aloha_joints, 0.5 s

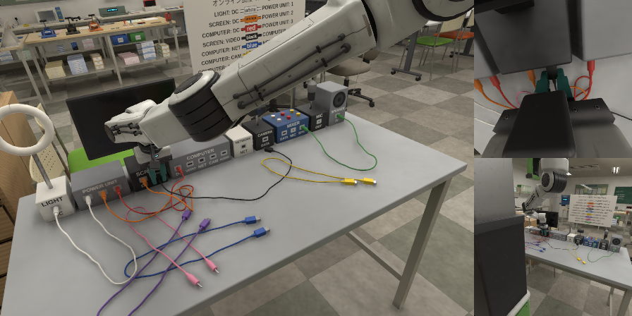R joints -69 63 93 50 -74 -60 17, 834 347 849, 21 0 -98, -1 -100 0, 19. Torso joints 552. Base. Camera 38 461 1371, 76 -37 -53, -48 -88 -7
[-1.205, 1.103, 1.625, 0.872, -1.296, -1.039, 0.297, 0.20, 0.552, 0.000, 0.000, 0.000]

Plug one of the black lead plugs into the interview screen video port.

[-1.191, 1.100, 1.613, 0.855, -1.297, -1.027, 0.304, 0.00, 0.552, 0.000, 0.000, 0.000]
